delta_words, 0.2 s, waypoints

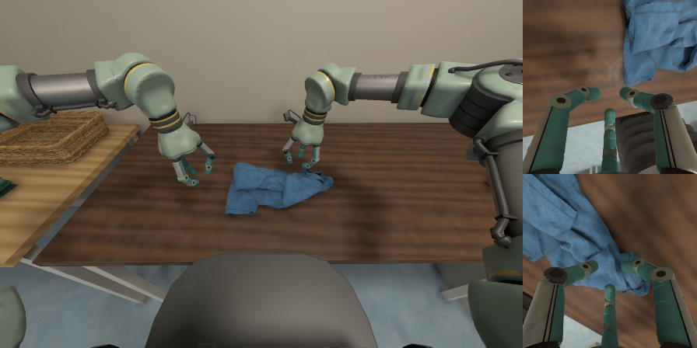R 125 382 447, -11 99 3, 98 10 18, 40, tips 0 -28 147, 24 14 146, -24 14 147. L -176 344 341, 15 99 0, 91 -14 40, 34, tips 0 25 147, 21 -13 147, -21 -13 147. Base. Head 0 45. Camera 1286, 0 71 70, 100 0 0

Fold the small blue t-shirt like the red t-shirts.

R left 2 down 9 away 1 tipnear 1 cw 2 tipright 1 open 1t500501500i500500500m500500500 L right 16 down 20 near 8 cw 11 tipleft 2 close 1t500500500i500500500m500500500 B500500500
